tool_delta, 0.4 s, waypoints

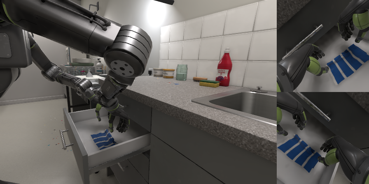R -107 337 634, -21 98 0, 70 15 70, 24, tips 15 27 124, 21 66 125, 4 66 125, -12 67 121, -28 68 109. L -187 333 753, 4 99 -12, -92 -1 -38, 42, tips 15 -18 124, 21 -75 125, 4 -75 125, -13 -76 122, -27 -78 109. Base. Camera 1052, 0 22 97, 100 -2 0

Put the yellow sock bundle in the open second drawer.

R467437410496485494499t500500500i500501500m500500500r500500500l500500500 L492534377486486545501t500500500i500500500m500500500r500500500l500500500 B500500500
